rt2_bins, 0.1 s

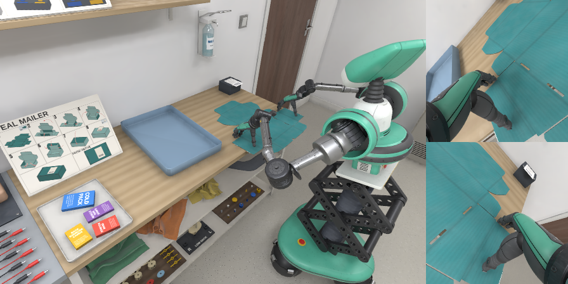R 537 -221 798, -7 -2 -100, 99 13 -7, 96, tips 15 -12 123, 21 106 124, 4 109 125, -13 107 122, -28 104 102. L 526 210 799, -8 2 -100, -99 14 9, 96, tips 15 12 123, 21 -106 124, 4 -109 125, -13 -107 122, -28 -104 102. Base. Camera -104 1180 1643, 53 -59 -61, -72 -70 5

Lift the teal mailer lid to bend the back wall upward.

0 128 128 128 128 128 128 18 128 128 128 128 128 128 128 128 128 128 128 128 128 128 128 128 128 128 128 128 128 17 128 128 128 128 128 128 128 128 128 128 128 128 128 128 128 128 128 128
